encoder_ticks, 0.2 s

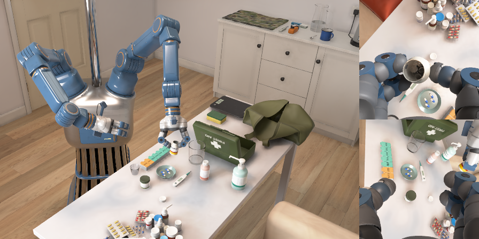R joints -2 57 17 75 31 61 -48, 523 112 270, -23 84 -50, 78 47 42, 58, tips 0 -41 116, 15 40 118, -15 40 118. L joints 21 31 8 96 -38 17 99, 611 323 243, 58 -1 -81, -4 -100 -2, 22, tips 0 23 108, 15 -22 110, -15 -22 110. Torso joints 121. Camera 1818 138 1108, -84 14 -52, 14 99 3
2031,2695,2238,2896,2399,2738,1500,58,0,-41,116,15,40,118,-15,40,118,2283,2400,2140,3140,1612,2239,3174,22,0,23,108,15,-22,110,-15,-22,110,121

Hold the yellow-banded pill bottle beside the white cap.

2116,2734,2306,2942,2523,2683,1469,46,0,-35,115,15,34,117,-15,34,117,2347,2347,2270,3179,1671,2307,3048,7,0,19,105,14,-18,107,-14,-16,107,121
